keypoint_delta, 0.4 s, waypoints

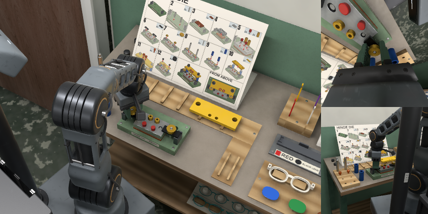R -73 1074 835, 0 100 0, -87 0 -49, 27. Base. Camera 1152, 1 78 62, 100 -1 0

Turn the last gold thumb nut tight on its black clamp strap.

R500500501477500471522500530 B500500500
